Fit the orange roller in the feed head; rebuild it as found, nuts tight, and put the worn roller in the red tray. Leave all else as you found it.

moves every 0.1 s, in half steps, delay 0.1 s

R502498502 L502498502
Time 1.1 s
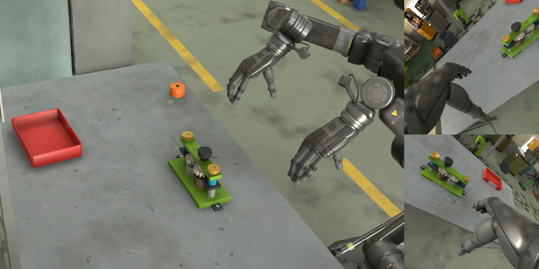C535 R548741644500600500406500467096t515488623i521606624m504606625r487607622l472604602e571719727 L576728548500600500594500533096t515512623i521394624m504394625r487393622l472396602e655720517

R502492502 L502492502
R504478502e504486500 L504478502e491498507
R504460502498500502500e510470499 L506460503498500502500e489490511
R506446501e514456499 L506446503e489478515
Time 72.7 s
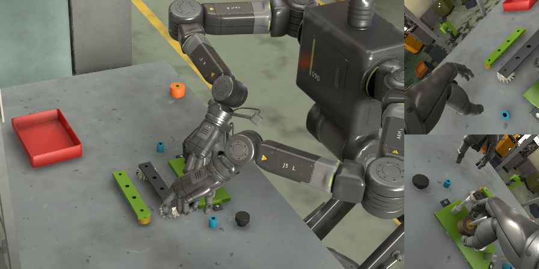C535 R514767589500600500436500423055t515511624i524582625m506582625r490540566l478539560e499703680 L505757542497600507599502517071t515496625i523410625m506410625r490460566l478461559e603709510

R500498502 L500498502
hold
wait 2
L500496504
L501496506
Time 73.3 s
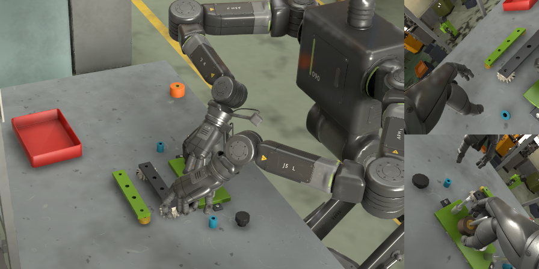C535 R514767589500600500436500423055t515511624i524582625m506582625r490540566l478539560e499703679 L505757542497600507599502517071t515496625i523410625m506410625r490460566l478461559e603709510

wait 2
L500498502
hold
R502500504t500506500i500494500m500495500
R502502504t500512500i500489500m500489500
R502504504t500512500i500488500m500488500
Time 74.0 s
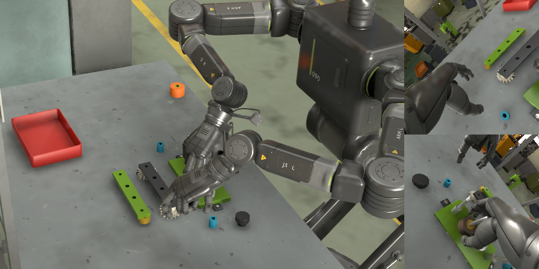C535 R514767589500600500436500423053t515513624i524581625m506581625r490540566l478539560e499703680 L505757542497600507599502517071t515496625i523410625m506410625r490460566l478461559e603709510

Rt500510500i500489500m500489500
Rt501505499i499497499m500498499
Rt502520496i498492498m500493497r500500498l501500498
Rt503533490i498486496m500487495r500500497
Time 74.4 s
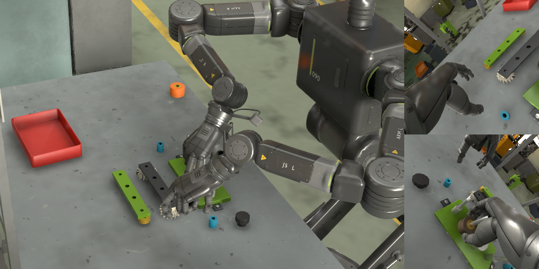C535 R514768589500600500436500423040t515518625i524573626m506573626r490540566l478539560e499703680 L505757542497600507599502517071t515496625i523410625m506410625r490460566l478461559e603709510

Rt503535489i498483496m500485495l501500497
R500486502t503536488i498480495m500482494r500500497
R500460502r500500497l501500498
R500432502r500500497l500500498e499456506
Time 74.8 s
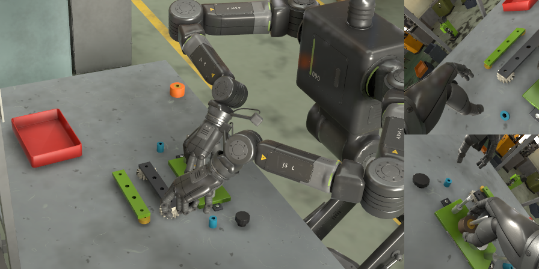C535 R515766589500600500436500423038t515520624i525573626m506573625r490540562l479540556e499703680 L505757542497600507599502517071t515496625i523410625m506410625r490460566l478461559e603709510

R502418502t504535488r500500497l500500498e500446504
R502414502e502444504
R500414502r500501497l500501498
R489418511
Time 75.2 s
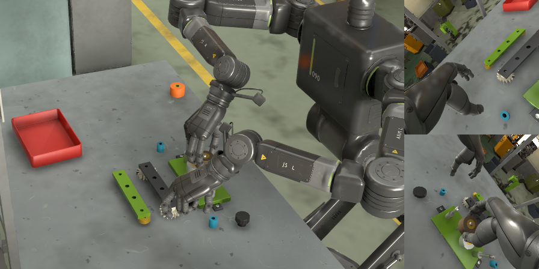C535 R515751589500600500436500423038t515520624i525573626m506573625r490540559l479540554e499694681 L505757542497600507599502517071t515496625i523410625m506410625r490460566l478461559e603708510

R470430523
R443450539r499501499l500501498
R418474555
R405492564e503506586
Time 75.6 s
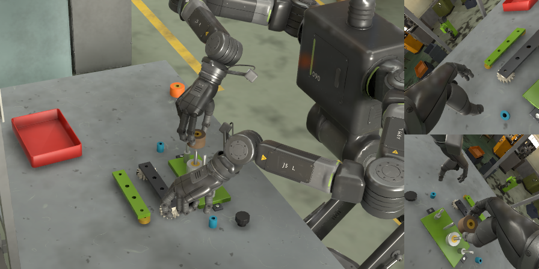C535 R507738594500600500436500423038t516520624i525573626m506573625r490541557l478541552e499687688 L505757542497600507599502517071t515496625i523410625m506410625r490460566l478461559e603709510

R401500569r500502499e507510584
R403500566e510510571
R403504564e512514565
R407518562
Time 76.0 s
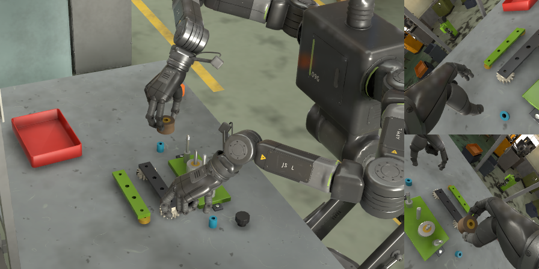C535 R486739608500600500436500423038t516520624i525573626m506573625r490543556l478541551e500689704 L505757542497600507599502517071t515496625i523410625m506410625r490460566l478461559e603709510

R413540560
R428564550
R445586539
R466600523e501542506
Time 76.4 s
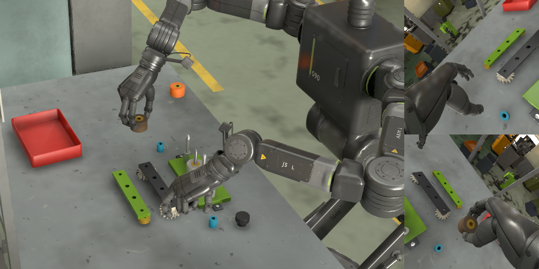C535 R469749619500600500436500423038t516520624i525573626m506573625r490543556l478541551e503695714 L505757542497600507599502517071t515496625i523410625m506410625r490460566l478461559e603708510

R485600511e497540494
R496586504e497534490
R502562500
R502534500
